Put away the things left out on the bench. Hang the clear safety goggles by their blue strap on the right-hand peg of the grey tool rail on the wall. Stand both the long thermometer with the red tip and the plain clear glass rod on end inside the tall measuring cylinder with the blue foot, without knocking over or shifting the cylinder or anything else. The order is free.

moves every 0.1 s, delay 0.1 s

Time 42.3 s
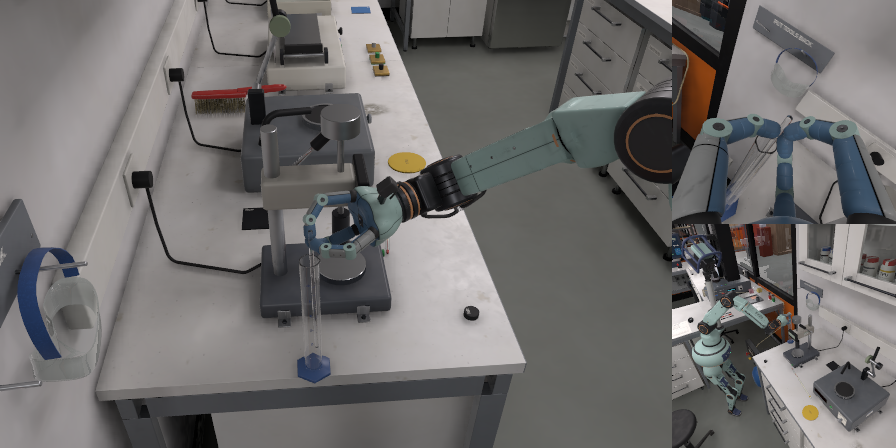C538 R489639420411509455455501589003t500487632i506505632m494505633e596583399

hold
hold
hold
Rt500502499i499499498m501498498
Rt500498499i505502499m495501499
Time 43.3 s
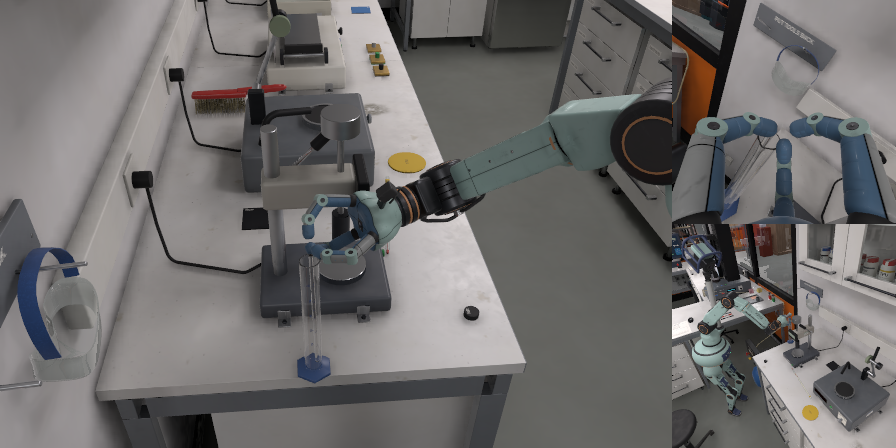C538 R489641420411509455455501589017t500483632i514508632m485508632e595584399

hold
hold
hold
hold
R509495505t500497500i503502500m498502500
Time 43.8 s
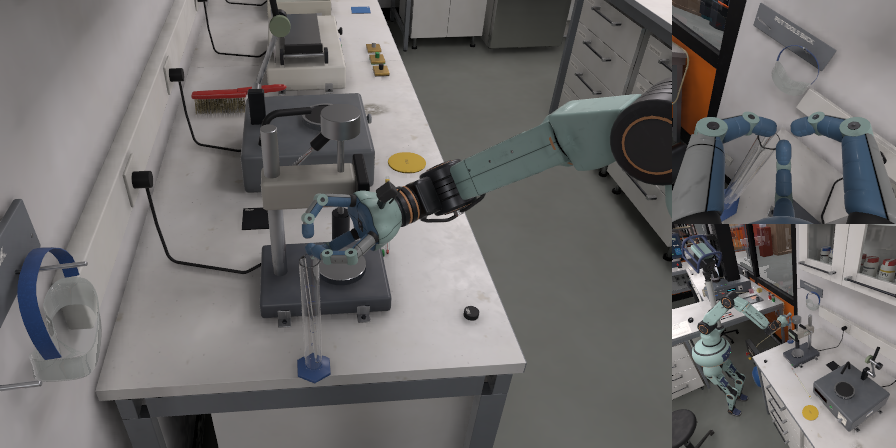C538 R489641420411509455455501589019t500482632i515508632m484509632e595584399

R519490510
R528489515
R532490519500501498500
R535494527500504493500m499500500
R538499532500506488500
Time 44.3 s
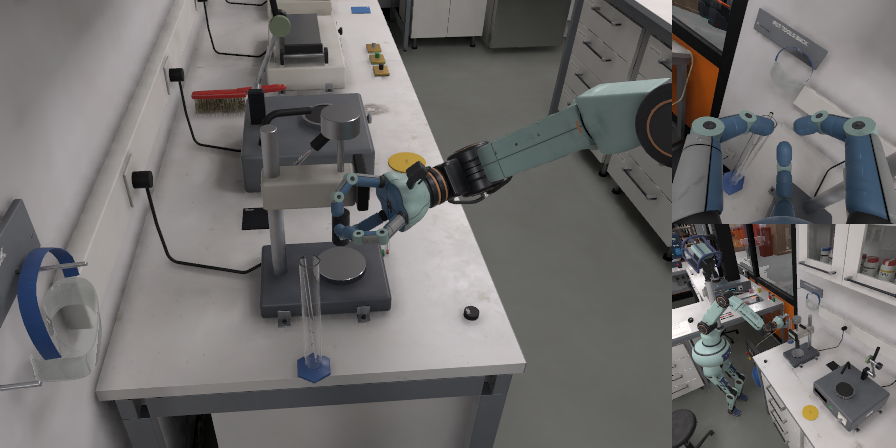C538 R502636427411511457456502590025t500479632i518510633m482510632e602580400

R538503535500508485500
R535506536500509484500
R530509535500510484500
R526510535500510484500
R522511535501510484500
